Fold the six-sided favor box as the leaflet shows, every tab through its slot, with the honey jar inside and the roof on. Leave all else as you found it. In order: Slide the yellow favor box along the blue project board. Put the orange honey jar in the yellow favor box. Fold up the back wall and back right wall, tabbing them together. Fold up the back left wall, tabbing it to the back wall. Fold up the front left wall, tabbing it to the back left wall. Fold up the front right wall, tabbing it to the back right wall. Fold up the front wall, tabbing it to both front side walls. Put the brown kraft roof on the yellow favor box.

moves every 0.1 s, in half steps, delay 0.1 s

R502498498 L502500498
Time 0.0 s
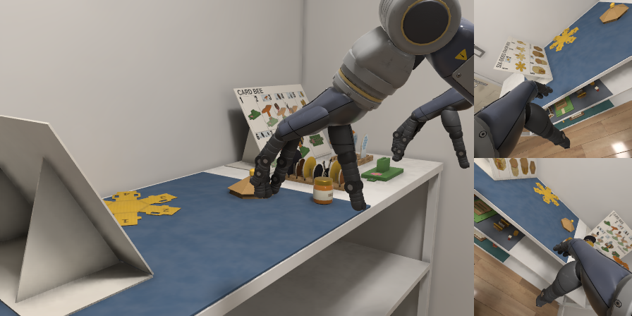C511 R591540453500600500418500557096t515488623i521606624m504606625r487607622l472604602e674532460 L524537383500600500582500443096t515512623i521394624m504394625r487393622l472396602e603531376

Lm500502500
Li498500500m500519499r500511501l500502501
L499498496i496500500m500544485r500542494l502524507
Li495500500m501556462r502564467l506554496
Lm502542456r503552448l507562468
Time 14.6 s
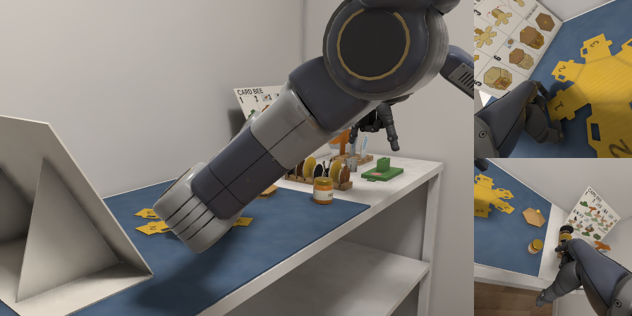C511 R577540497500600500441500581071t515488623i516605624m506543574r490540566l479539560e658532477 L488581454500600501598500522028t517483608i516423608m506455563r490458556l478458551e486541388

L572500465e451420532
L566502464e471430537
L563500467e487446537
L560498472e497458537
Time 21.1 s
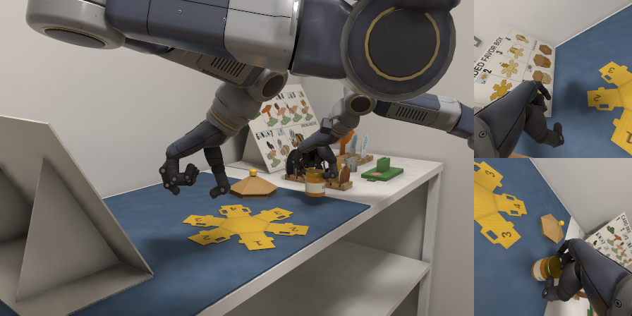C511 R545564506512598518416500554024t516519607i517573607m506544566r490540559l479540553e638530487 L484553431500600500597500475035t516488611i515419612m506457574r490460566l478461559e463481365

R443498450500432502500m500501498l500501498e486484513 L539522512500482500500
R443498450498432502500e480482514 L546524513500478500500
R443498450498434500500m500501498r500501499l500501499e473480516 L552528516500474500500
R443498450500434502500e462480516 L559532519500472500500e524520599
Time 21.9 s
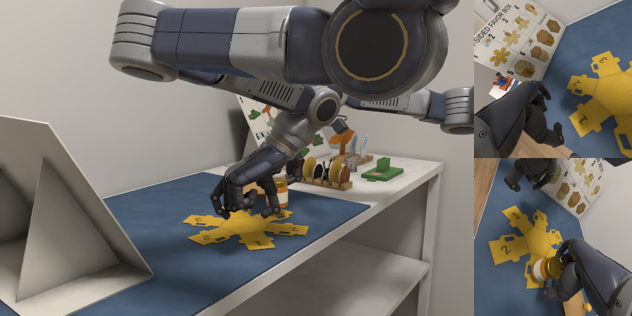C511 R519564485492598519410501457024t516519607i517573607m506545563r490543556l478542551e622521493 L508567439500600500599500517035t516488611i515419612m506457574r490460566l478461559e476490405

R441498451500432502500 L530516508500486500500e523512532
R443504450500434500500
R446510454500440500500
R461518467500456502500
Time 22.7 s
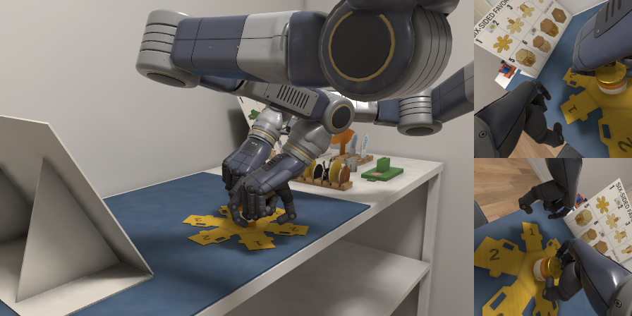C511 R504570474482598511447500415024t516519607i517573607m506545563r489543556l478542551e600523489 L512569440500600500597500523035t516488611i515419612m506457574r490460566l478461559e479491409

hold
hold
R500496500t500505499i501495499 L500506502
R502494500t500501500i500499500 L499514506
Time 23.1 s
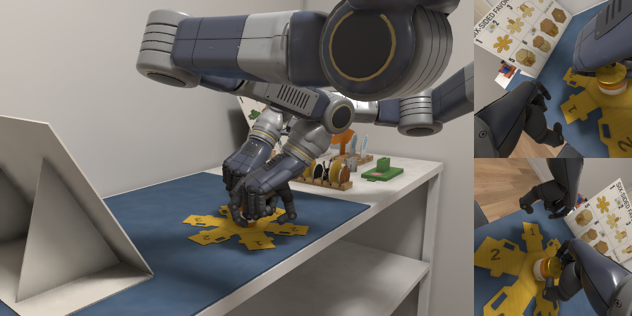C511 R503570474482598511447500415024t516519607i517573607m506545563r489543556l478542551e600522489 L512569440500600500597500523035t516488611i515419612m506457574r490460566l478461559e479492409

R502490498t498499500i500501500 L498520509
R502482498t498497501i500502500 L500524508
R502454500500500498500t499496502i499503499 L500526508
R505426505497500495500t499492507i498509508m500499503r500499502l500499501e490458512 L499526506
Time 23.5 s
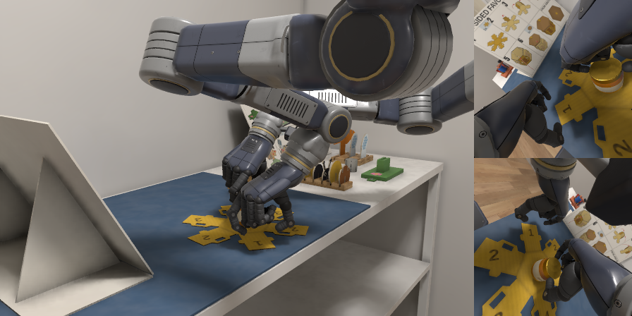C511 R504565474483598511447500415029t515516608i517576607m506545563r489543556l478542551e599520490 L511575443500600500597500523035t516488611i515419612m506457574r490460566l478461559e480495410

R518420527491500486500t500490513i498515518m500499507r501497503l501498505e484446513 L500524502
R532436547487500478500t500487514i500511516m500498507r500499505l500499503e482450510 L502524500
R529490543485500478500t500491509i500509508m500499507r500499503l501498505 L500522500
R520546529489500484500t501494504m500500505r500501505l501499504 L500520498
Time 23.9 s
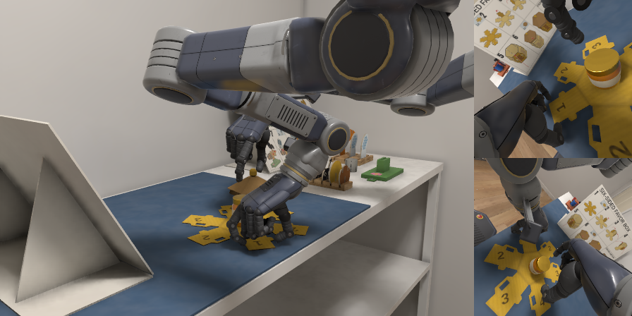C511 R509554481496600503447500415049t515502623i515591625m506543570r490541560l478540555e597512492 L511580443500600500597501523035t516488611i515419612m506457574r490460566l478461559e481498411

R511560512494500491500t502498501r500499505 L502512498
R503542504499500496500m500501502 Li500501500
R500520500t499499500r500500502l500500501
Rr500500501l500500501 L502506498500500498500
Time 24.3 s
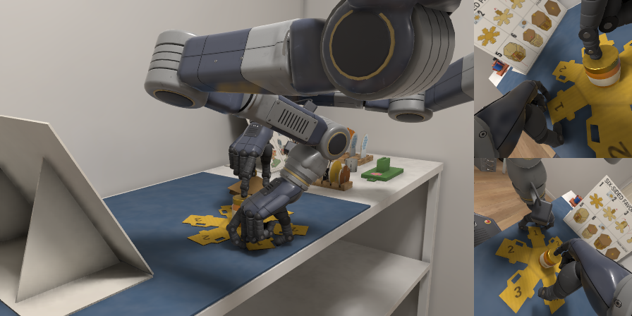C511 R510562483499600499448499415053t516500624i515594625m506544574r490540565l479539559e595515490 L511581443499600500597501523035t515487610i515418611m506457574r490460566l478461559e481499411

Rt499500500i501499500r500500501
hold
Ri501498501 Lt501496497i501506497
Lt501495497
L500506498
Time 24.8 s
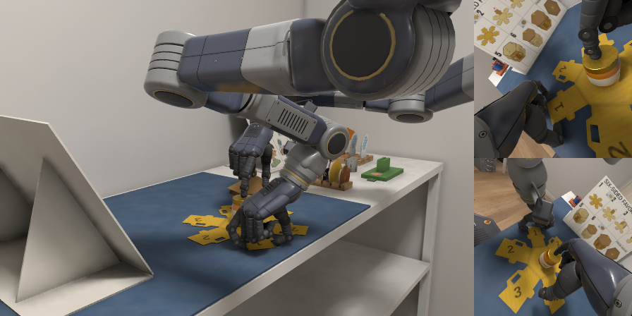C511 R510562483499600499447499415053t515500624i515594625m506544574r490540566l479539559e595515490 L511581443500600500597500523031t516485609i516421609m506457574r490460566l478461559e481499411

Lt500496499i499499500
Ri500497500 Li500501499
Lt500495499i500504499m500500499r500500498l501500499
L500498498t500493498i501507498m500500497r500500497l501500497
L500488498
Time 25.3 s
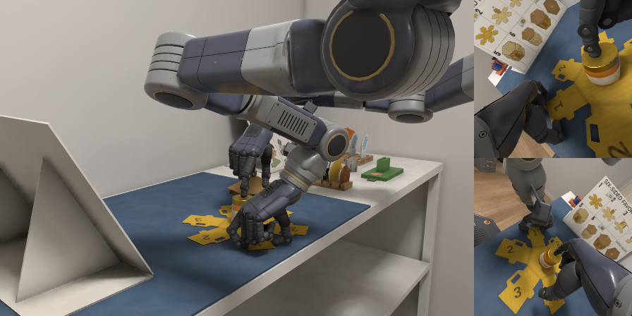C511 R510562483499600499447498415053t515500624i515594625m506544574r490540566l479539559e595515490 L511582443500600500597500523028t516483607i516423608m506457573r490460565l479461558e481499411

L498476500m500500497r500500497l501500497e498478500
Ri501496501 L498460509491500498500m500500497r500500497l501499497
L495450517481500496500m500500497
Re498498498 L493448526476500495500t501493498m500500497r500500497l500500498e516460517
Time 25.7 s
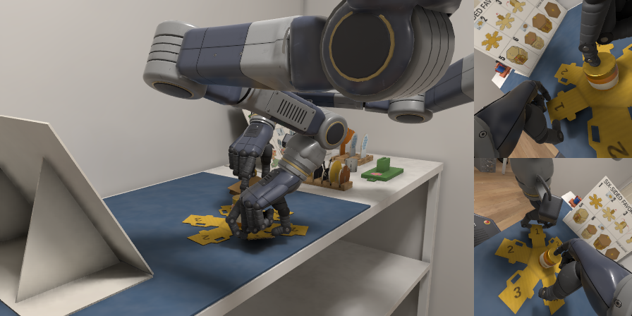C511 R510562483499600499447499415053t515500624i515594625m506544574r490540566l479539559e595516490 L511574445502600493597500523028t516482607i516422608m506457569r490460561l479460554e481494411

L494456530476500495500m500500497l500500498e523454524
L496474521485500497500m500500497r500499497e518468517
L499490506e507490507
Lm500499497r500499498l500499499
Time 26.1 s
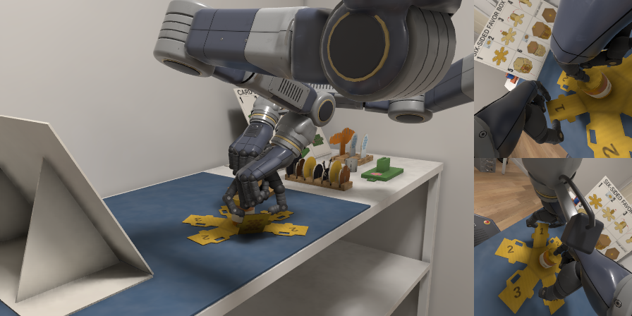C511 R510562483499600499447498415053t515500624i515594625m506544574r490540566l479539559e595515490 L510568449504598481597500523028t516482607i516422608m506457565r490459558l479460552e484487415

hold
Ri500495501 Lt500495499i500505499r500499499
Lt500498500i500502500m500501501r499500500
Lt500501500i500499500m500501502r500500501l500501501e502488502
Lt500502500i500498502
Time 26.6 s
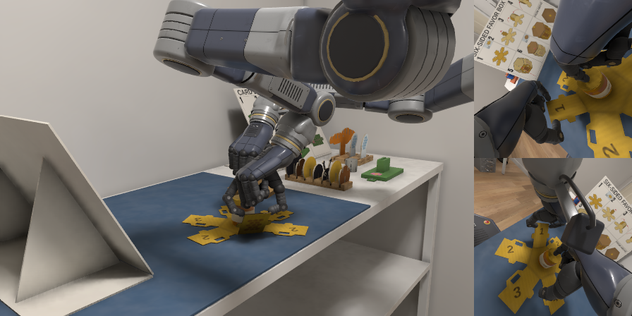C511 R510562483499600499447498415053t515500624i515594626m506544574r490540566l479539559e595515490 L510568449504598482597500523028t516482607i516422608m506456564r490459557l479459552e484487415

Lt499504502i499496504
Lt499504503i499497503m500500504r500500502l500500502
Lm500500506l500500503
Lm500500506r499499504
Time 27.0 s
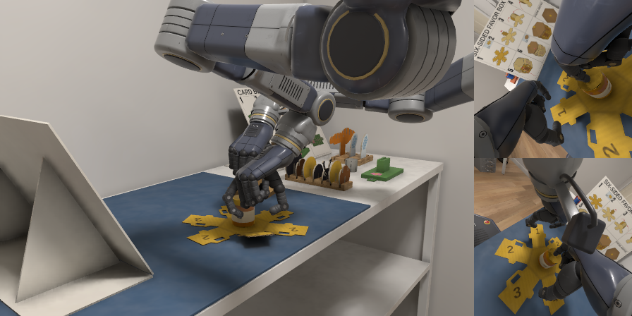C511 R510562483499600499447498415053t515500624i515593626m506544574r490540566l479539559e595515490 L510568449504598482597500523033t515486610i515419611m506457567r490459559l478460554e484486415

Ri501496500 L500500498502502500500m500500505r500500504
L491498487519512504500l500500502
L481496475534524507500m500500502r500500502
L462500475527540503500r500500502e457466441
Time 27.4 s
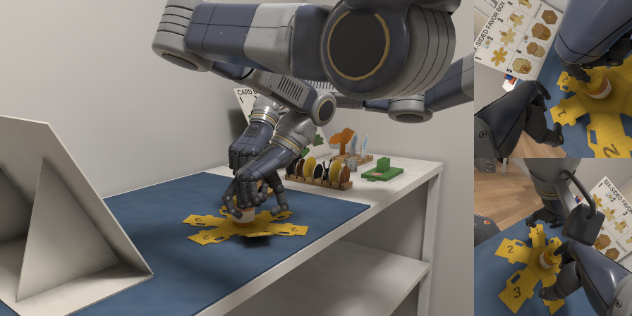C511 R510562483499600499448498415053t515500624i515594625m506544574r490540566l479539559e595515490 L508568448501600491599500517034t515487610i515419611m506457573r490459563l478460556e480483410

Ri501495501 L448506486512554500500m500500501l501500502e455462432
L440508498504562499500r500500502e461464428
L440508506500564500500r500501501e467468427
L442508514500562500500r500501501l500500501e471472428
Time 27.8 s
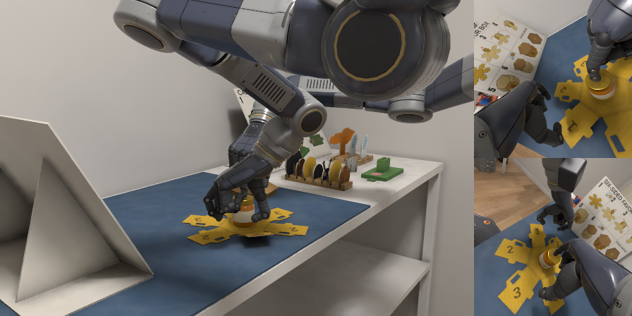C511 R510562483499600499447498415053t515500624i515593625m506544574r490540566l479539559e595515490 L497569446500600500597500476034t515487610i515419611m506457574r490459565l479460558e472476395

L445510519500562500500e479478435
L446516525502562500500
L450524526502556500500
Ri500496501 L469532517502534502500e484530471
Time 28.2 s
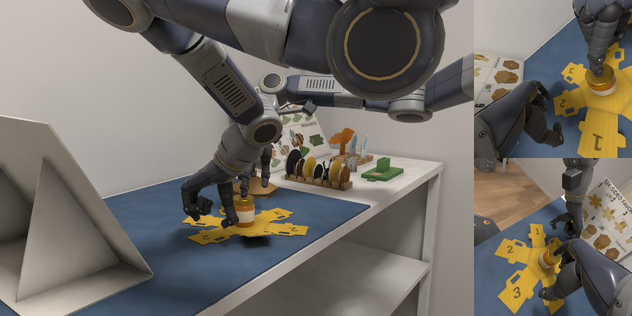C511 R510562483499600499447498415053t515500624i515593625m506544574r490540566l479539559e595515490 L485573450501600500576499435034t515487610i515419611m506457574r490460566l478460559e468473382

L489538506500512502500e482552483
L498536502500502500500e489556494
L500530502e493546497
Ri500497500 L502516500
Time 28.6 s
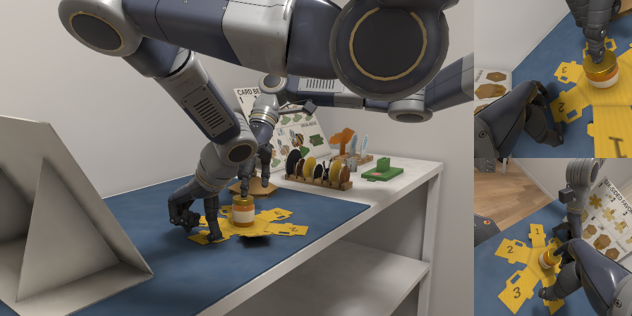C511 R510562483499600499447498415053t515500624i515593626m506544574r490540566l479539559e595515490 L482580452500600499568499427034t515487610i515419611m506457574r490460566l478460559e465483379

L502506498
hold
Li500501501
Lt501496497i501505497
L500506500500500500500i501506497
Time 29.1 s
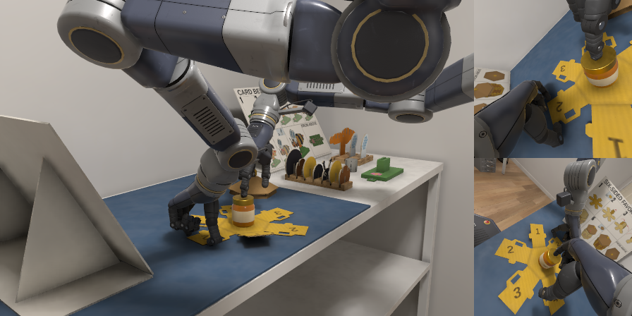C511 R510562483499600499447498415053t515500624i515593625m506544574r490540566l479539559e595515490 L482581452500600500568500427033t515486610i515419610m506457574r490460566l478460559e465483379

Ri501497500 L500506500t501496497
Lt501496499i501503499
Lt500498499
Lt500495499i500505499m500500498r500500498l500500499
L502498500t500493498i501507498m500500497r500500497l501500497
Ri501497501 L502490502m500500497
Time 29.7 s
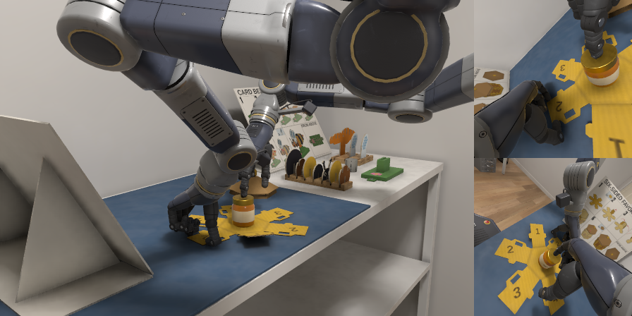C511 R510562483499600499447499415053t515500624i515593625m506544574r490540566l479539559e595515490 L482582452500600500568500427028t516483607i516423608m506457573r490460565l478460559e465484379

L502476502i501508498m500500497r500500497
Ri500497501 L509460506493500507500m500500497r500500497l500500498
Ri500497501 L515450513487500515500m500500497l500500498e522452549
L522448520483500518500m500500497r500500497l500500498
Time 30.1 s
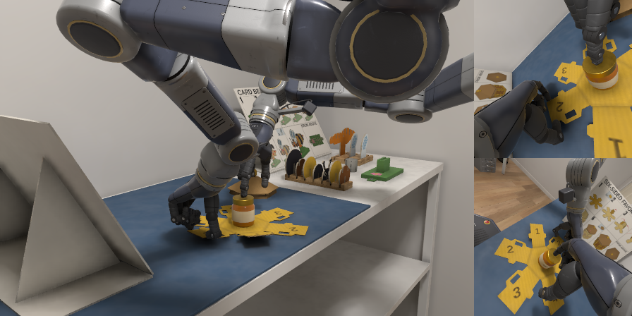C511 R510562483499600499447499415052t515500624i515593625m506544574r490540566l479539559e595515490 L482576453496600497568500427028t516483607i516423608m506457569r490460561l479460555e467477383

L525454523483500518500m500500497r500500497l500499498
L520474516488500511500
Lm500500497r500499498l500499498
L502498500
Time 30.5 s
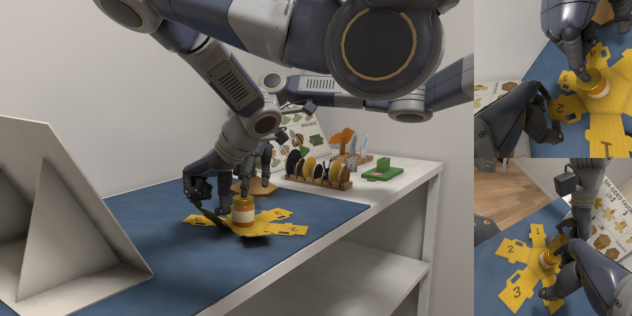C511 R510562483499600499447498415053t515500624i515593626m506544574r490540566l479539559e595515490 L486568456486598487568500427028t516483607i516423608m506457566r490460558l479459553e471472391

L500500500500500500500
Lt501495498i501506498m500499499r500499499
L502498500t500498500i500502500m500499500r499500500
Ri501498500 L503498493505496497500t500501500i500499500m500500501r500500501
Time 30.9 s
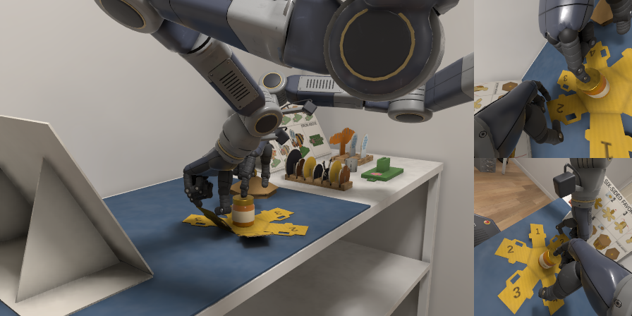C511 R510562483499600499447498415053t515500624i515593626m506544574r490540566l479539559e595515490 L486568456486598487568500427028t516483607i516423608m506456564r491459557l478459552e471472391

L500498459528474476500t499502501i499498501r500501501e471510430
L500502420550450457500t499504502i499496503e452534365
L515520403552440463500t499507507i499494509m500501502r500500502l500500502e457576372
L533542414540442476500t500507507i500495507m500500505r500500503l500500503e476608423
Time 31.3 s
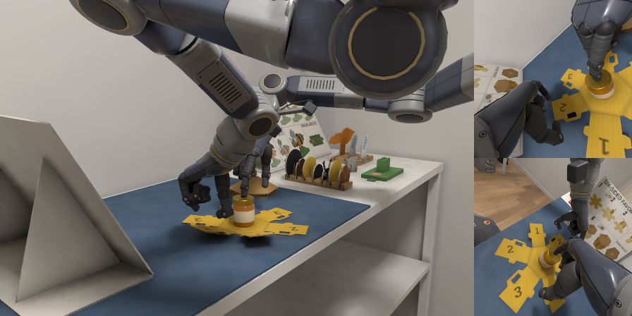C511 R510562483499600499447498415053t515500624i516594625m506544574r490540566l479539559e595515490 L487568446506599511584501446032t515485609i515419610m506456565r490460558l478459552e464480370

Ri500497501 L534550454526458487500m500500506r500501504l500501503e489602476
L526546499513476495500m500500506l501502503e498592502
L521530532504490499500m500500505r500500502l501502503e507578525
Ri500497500 L520506549r500500502l501501503
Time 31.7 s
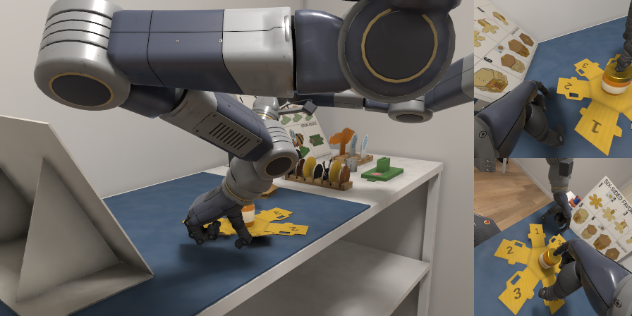C511 R510562483499600499447499415053t515500624i515594626m506544574r490540566l479539559e595515490 L493578440509595529596500470040t515491615i515415616m506457572r491461562l479461556e463501368

L516476550l500500502
L511454545r500500502l500500502
L511446545t500499500e503476536
L512448547e506472542
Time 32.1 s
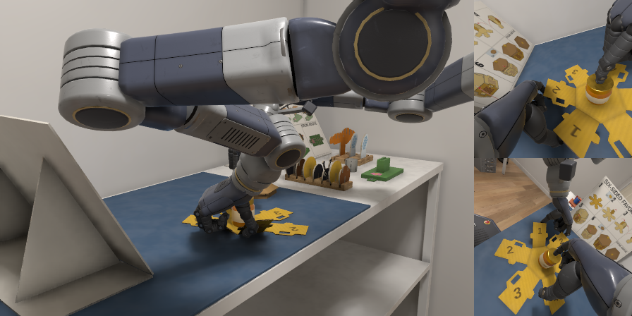C511 R510562483499600499448499415053t515500624i515593625m506544574r490540566l479539559e595515490 L496572450509595529596500471040t515491615i515415616m506457574r491461565l479461559e464499377

L511460545r499499501
L510474539
Ri500497501 L508486531t501500500
L509492525m499499501
